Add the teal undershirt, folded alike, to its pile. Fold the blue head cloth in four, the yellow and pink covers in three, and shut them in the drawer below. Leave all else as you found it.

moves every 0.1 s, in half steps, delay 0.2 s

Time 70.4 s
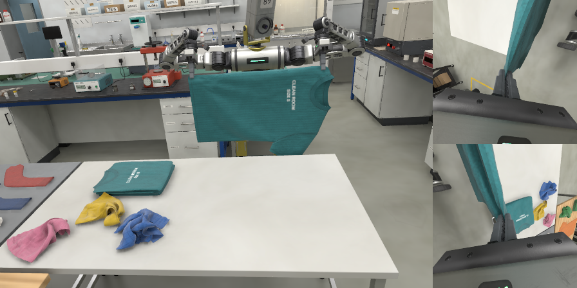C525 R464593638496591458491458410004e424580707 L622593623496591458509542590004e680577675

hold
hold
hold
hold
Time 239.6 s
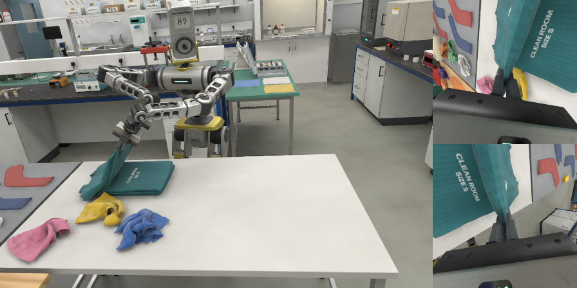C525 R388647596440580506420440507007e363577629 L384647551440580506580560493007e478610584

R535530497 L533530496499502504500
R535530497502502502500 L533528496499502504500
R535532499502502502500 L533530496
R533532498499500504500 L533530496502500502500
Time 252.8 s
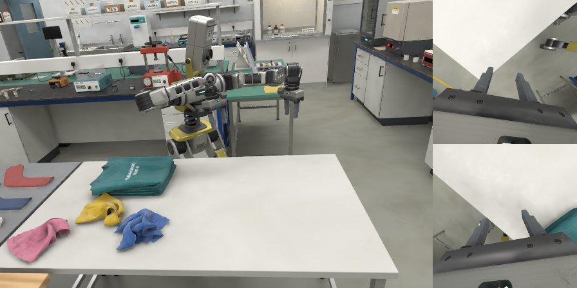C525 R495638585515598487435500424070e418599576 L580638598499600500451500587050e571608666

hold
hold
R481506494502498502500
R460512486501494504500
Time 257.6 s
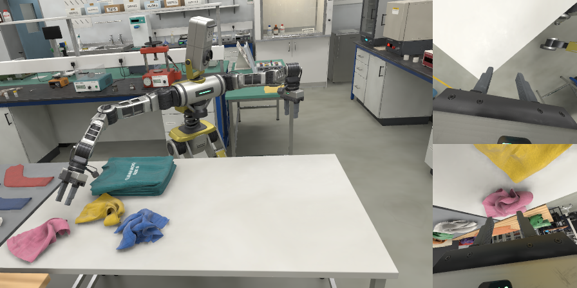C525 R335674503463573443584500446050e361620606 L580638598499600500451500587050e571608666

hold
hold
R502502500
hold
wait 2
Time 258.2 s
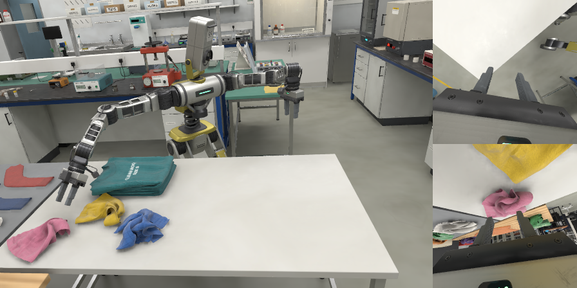C525 R335674504463573443584500446050e361620606 L580638598499600500451500587050e571608666

R490508500498496502500
R480520498496492501497
R470534498495486503500
R470538496493482503500
R478524496
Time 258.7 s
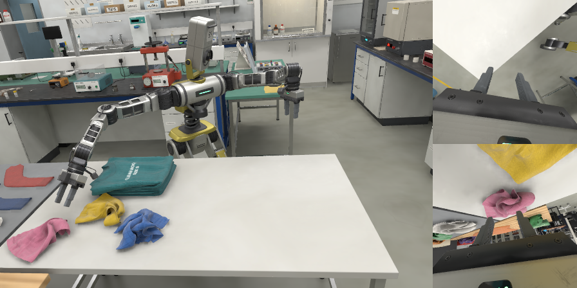C525 R333676503464572441585500448047e360620606 L580638598499600500451500587050e571608666

R490508498
R500500500
Re498494498
hold
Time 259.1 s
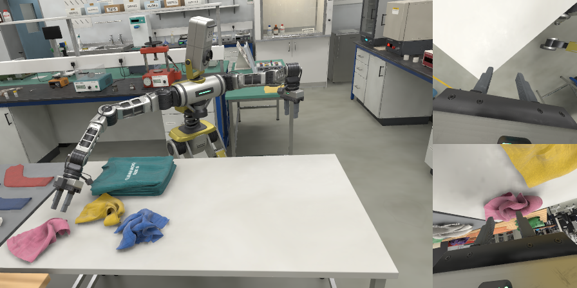C525 R329681503468570436589499455047e361621605 L579638598499600500451500587050e571608666

hold
Re500498500
Re503490496 Le498500500
hold
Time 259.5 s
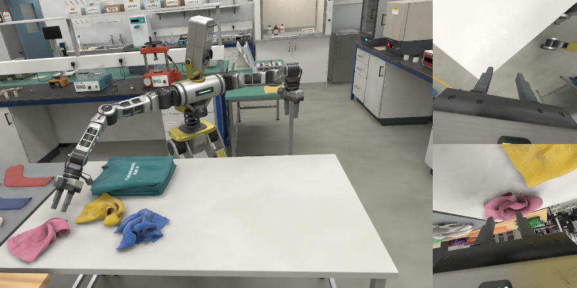C525 R329681503468570436589499455047e361620605 L580638598499600500451500587050e571608666

hold
hold
Re498500502
Re503488494 Le500500498
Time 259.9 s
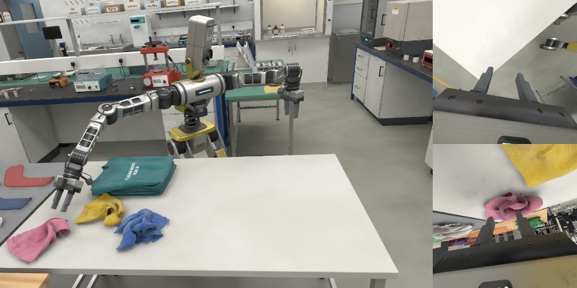C525 R329681503468570436589499455047e361619604 L580639598499600500451500587050e571608666

hold
hold
Re505490495 Le498500500
hold
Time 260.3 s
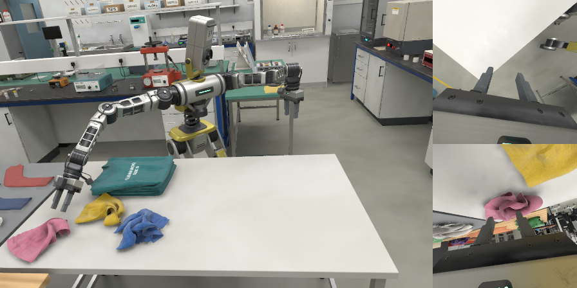C525 R329681503468570436589499455047e362617604 L580638598499600500451500587050e571608666

hold
Re505488495 Le500500502
hold
hold
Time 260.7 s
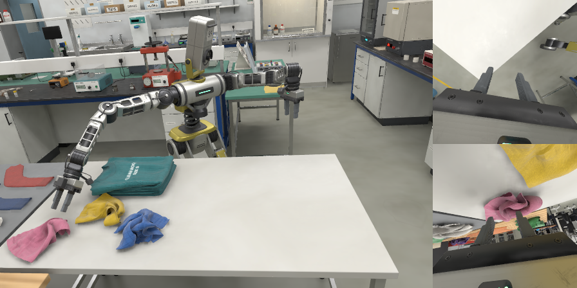C525 R329681503468570436589499455047e362616603 L579638598499600500451500587050e571608666

Re505488493 Le500498500
R496510499498496502500
R485530495495488503500
R480542488495486503500
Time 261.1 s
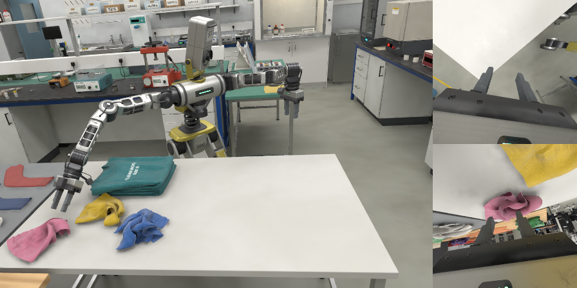C525 R329681503468570436589499455047e363614602 L579638598499600500451500587050e571608666

R483542484495490503500
R495532483498492502500
R501524484e515566497
R495520495500500500500e510556502
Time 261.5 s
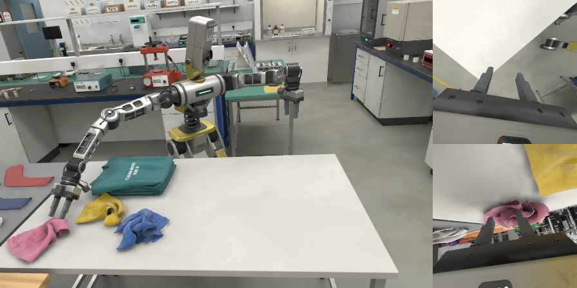C525 R326690500473567431593500464047e365627601 L580638598499600500451500587050e571608666

Re503532505
R494502501500502502500
hold
R500500500
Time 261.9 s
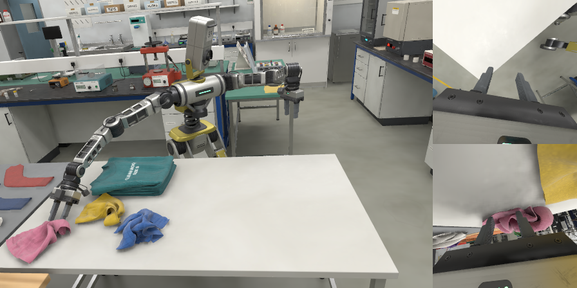C525 R325692499473567431593500463047e366634601 L579638598499600500451500587050e571608666

hold
hold
R502500500
R502504500
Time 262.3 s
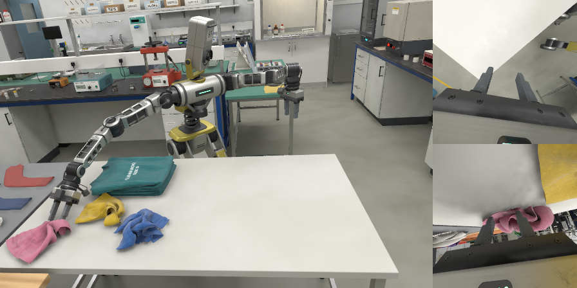C525 R325692499472567431593500463047e366634601 L580638598499600500451500587050e571608666

R500506500
R500506500
R500506500
hold
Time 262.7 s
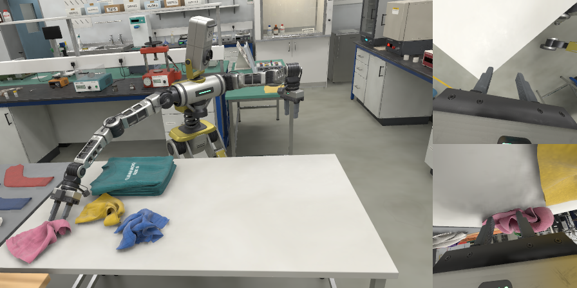C525 R325693499472567431593500463047e366635601 L580638598499600500451500587050e571608666

R502504500500500500497
hold
R500504502502500500492
hold
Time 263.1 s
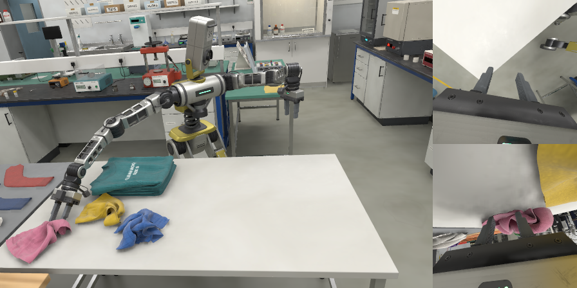C525 R325693499472566430593500463044e366635601 L580638598499600500451500587050e571608666

R500506502500500500503
hold
R500506500502500500490
R500506500502500500490
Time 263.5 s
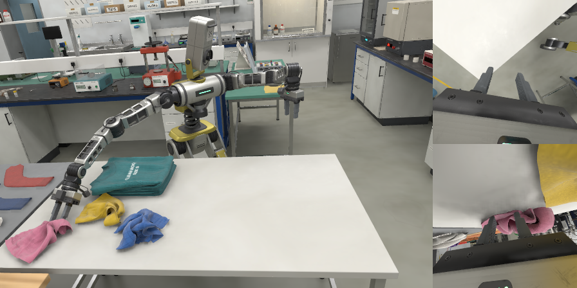C525 R325693499472566430593500463039e366635601 L580638598499600500451500587050e571608666

hold
R500506502502500500503
R500506502502500500495
R500506502502500500494
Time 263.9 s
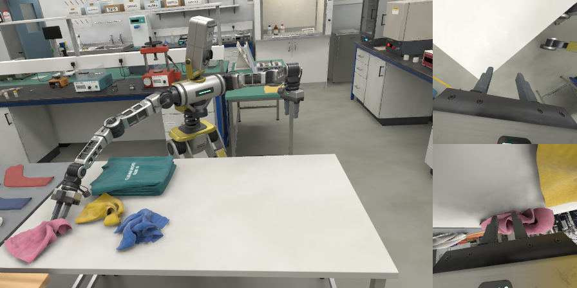C525 R325693499472566430593500463032e367635601 L580638598499600500451500587050e571608666

hold
hold
R500508500502500500490
R500508500502500500490
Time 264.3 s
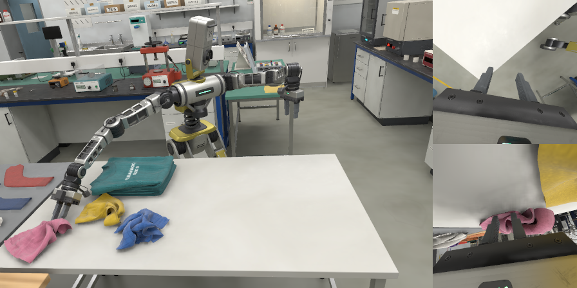C525 R325693499472566430593500463026e367635601 L580638598499600500451500587050e571608666

hold
R500506502502500500504
R500506502502500500496
hold
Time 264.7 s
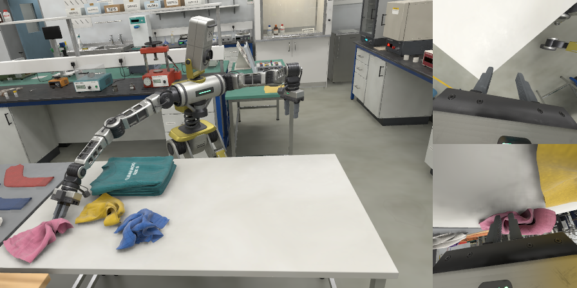C525 R325693499472566430593500463018e367636601 L580638598499600500451500587050e571608666

R502508502
R500508502
R500508502500500498495
hold
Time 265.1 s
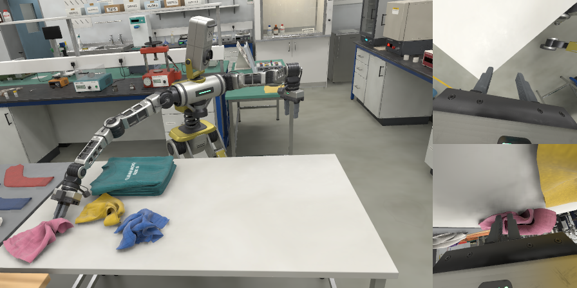C525 R325693499472566430593500463012e367635601 L580638598499600500451500587050e571608666

R500506502502500500504
hold
R500508502502500500495
hold
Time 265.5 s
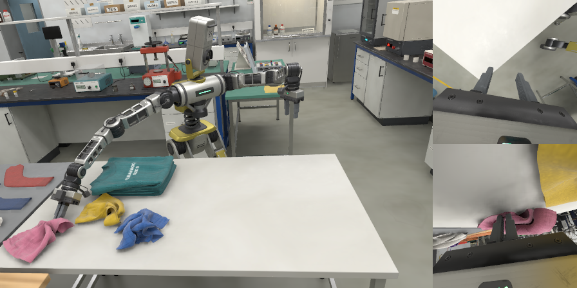C525 R325693499472566430593500463007e367635601 L580638598499600500451500587050e571608666

hold
hold
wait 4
R501496506
R502484513502498498516
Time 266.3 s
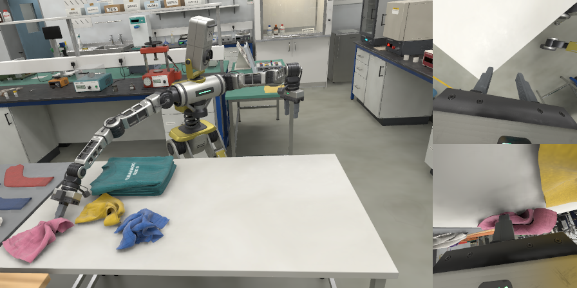C525 R325693499472566430593500463000e367635601 L580638598499600500451500587050e571608666

R507466516502498498500
R514454513502498498539e498392489 Le500500502
R512454511e509406483
R500456508502502500511e509434498
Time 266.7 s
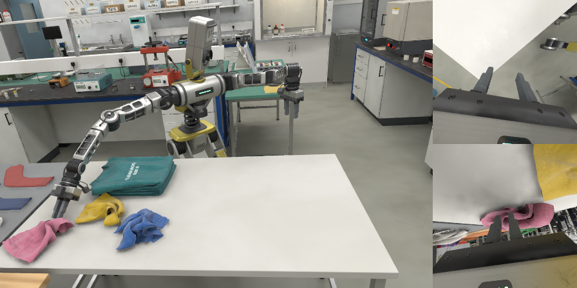C525 R326689501473567431593500464031e363626602 L579638598499600500451500587050e571608666

R501466504e502464502
R502476502e501476504
R502490502e497492504
Re497500504
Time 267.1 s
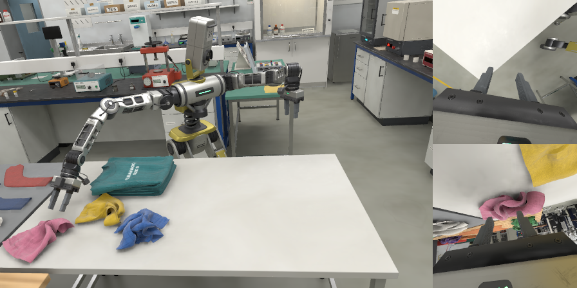C525 R327680503473568432593500464050e365611600 L580638598499600500451500587050e571607666

hold
hold
R500498500
L500504500
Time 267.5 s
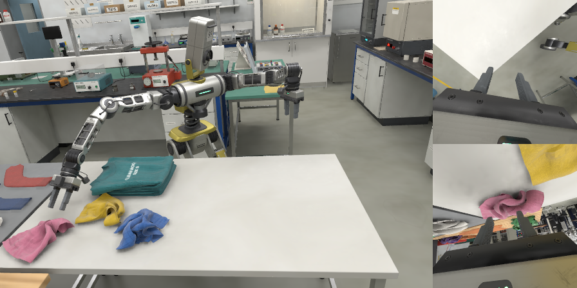C525 R327680503473568432593500464050e365610601 L580638598499600500451500587050e571608666

Re502500500 L500510500e500514498
Re502504500 L500520500e498522498
R500500500e502506502 L500526500e498528498
Re501508504 L500530500e500530500
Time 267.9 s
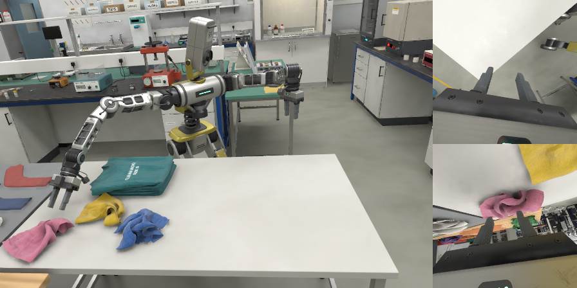C525 R327679503473568432593500464050e365610601 L580640598499600500451500587050e571609666

Re501510506 L500534500e500534500
Re501514506 L500538500e500538500
Re501514506 L500540500e500540500
Re501516506 L500540500e500540500
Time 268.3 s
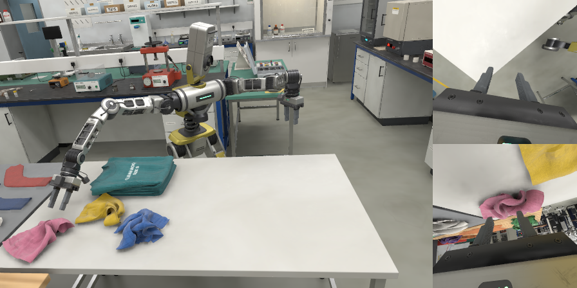C525 R327679503473568432593500464050e365612602 L580647598499600500451500587050e571615666

Re501518506 L500538500e500538500
Re503520507 L500534500e500536500
Re501518506 L500530500e498532500
Re501514504 L500526500e500526500
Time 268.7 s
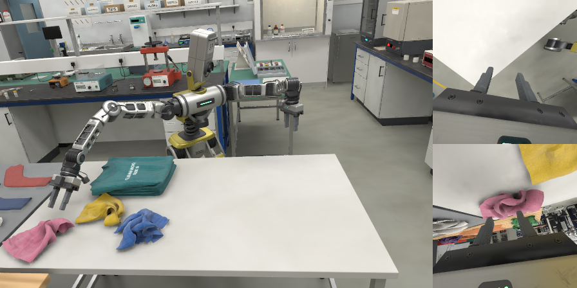C525 R327679503473568432593500464050e365615603 L579656598499600500451500587050e571624666

R500500500e502510502 L500520500e500520500
Re500508502 L500514500
hold
hold
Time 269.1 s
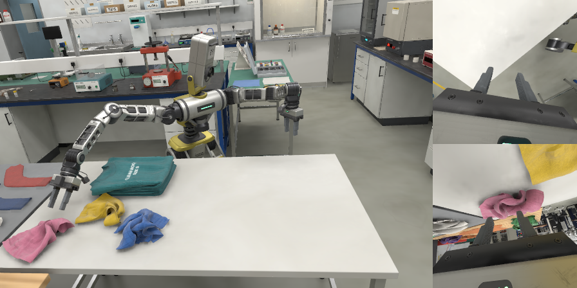C525 R327679503473568432593500464050e366618605 L580661598499600500451500587050e571630666

hold
R500502498500500500508
R498506489498502500500
R495512483498504500520
R495522475500506500500e502542478
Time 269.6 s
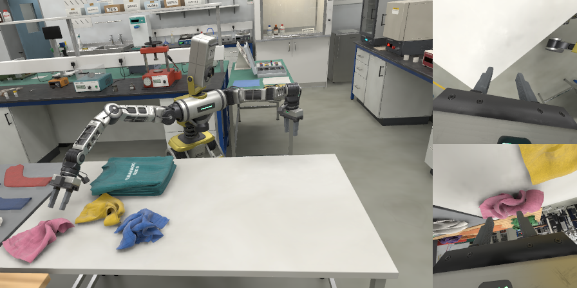C525 R327679503473568432593500464056e366619605 L579661598499600500451500587050e571630665

R494526470500508502510e503556476
R493528474498508500500
R494524480498506500500
R495520485498504500500
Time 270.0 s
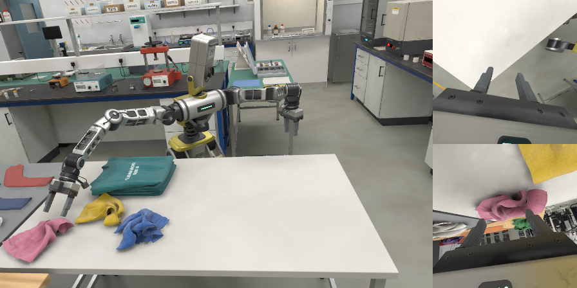C525 R326683498470567432592500460086e366627600 L580661598499600500451500587050e571630666

R494522487
R494522487500502500500
R496522489
R502520490
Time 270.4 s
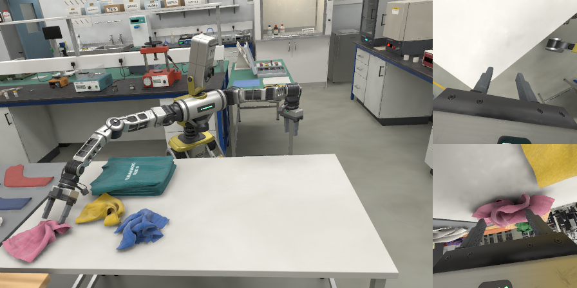C525 R325688495468567433590499457086e368635597 L579661598499600500451500587050e571630665

R501516494
R501510496
hold
hold
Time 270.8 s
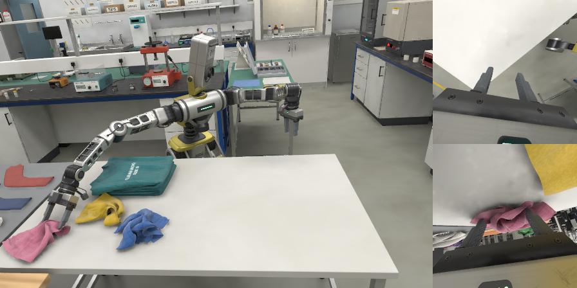C525 R324692493468567433590500456086e372638592 L579661598499600500451500587050e571630665

R500500500500500500460
R500500500500500500460
R500500500500500500472
hold
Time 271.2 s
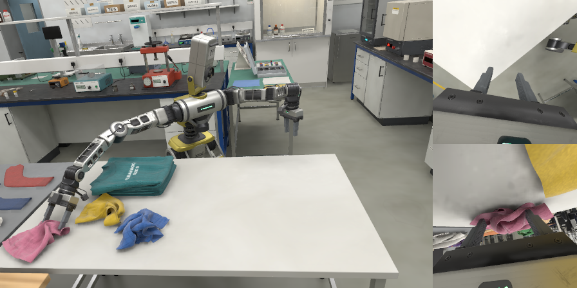C525 R324693492468567433590500456071e372638592 L579661598499600500451500587050e571630665

hold
R500500500500500500490
R500500500500500500490
R500502500500500500490
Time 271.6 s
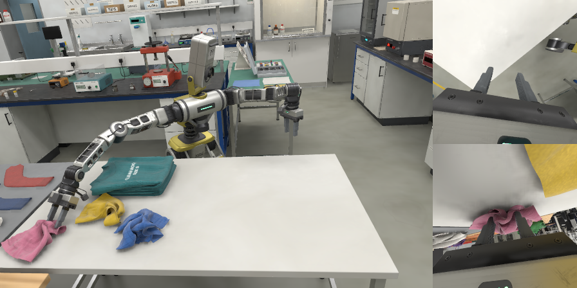C525 R324693492468567433590500456043e372638592 L579661598499600500451500587050e571630665

R500502500500500500490
R500500500500500500490
R500500500500500500490
R500502500500500500493
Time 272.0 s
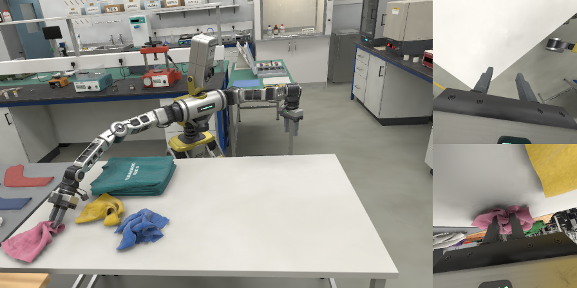C525 R324693492468567433590500456023e372638592 L579661598499600500451500587050e571630665

R500502500500500500493
hold
L500500500
hold
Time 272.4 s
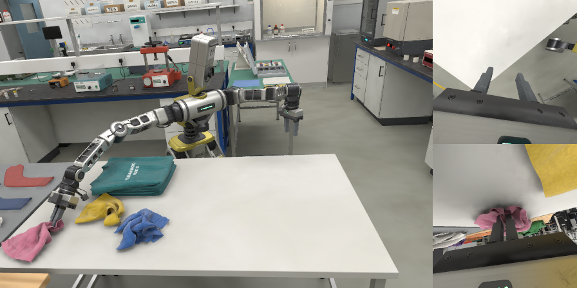C525 R324693492468567433590500456007e372638592 L580661598499600500451500587050e571630665

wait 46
R499488504
R501472506502500498500
R502460509502502498500e480486521
R506454509504504499500e477496526
R506452511e474508530
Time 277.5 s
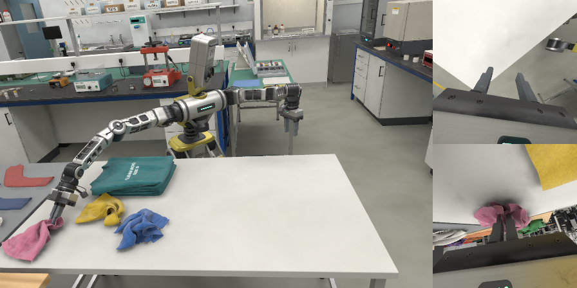C525 R324689493468568434590500456007e371637594 L579661598499600500451500587050e571631666

R506450511502504498500e475522524
R508450512502504498500
R509444514502506500500
R511440516502508502500
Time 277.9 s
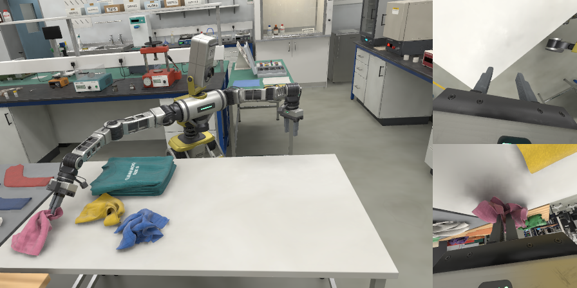C525 R326677496467570436588499453007e365640600 L579661598499600500451500587050e571630666

R513434519502512502500
R514434521502512500500
R516440521500510500500
R517448520500508500500
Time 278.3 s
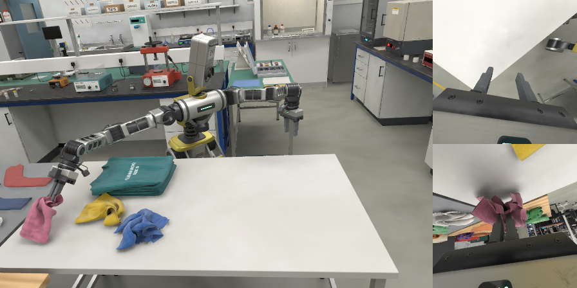C525 R329666499463570439585500448007e364644601 L580661598499600500451500587050e571630666

R515458515500508500500
R512468511502506500500
R507482505
R504494503
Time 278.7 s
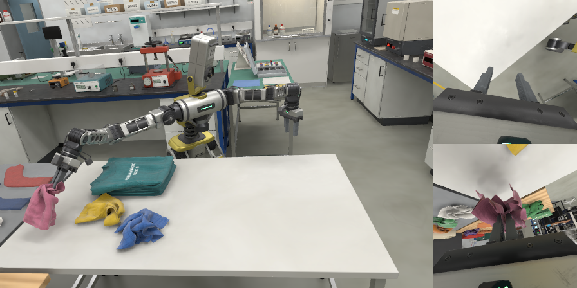C525 R332655503459570442582500442007e364644601 L580661598499600500451500587050e571630666

hold
hold
hold
hold
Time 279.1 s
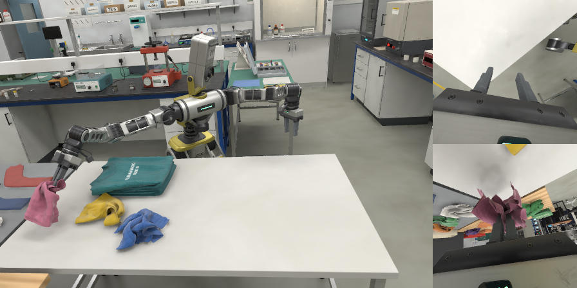C525 R333654504459571443581501442007e364643601 L579661598499600500451500587050e571630666

hold
hold
R500496500 L500496500
R500486500e500484502 L500486500e500486500
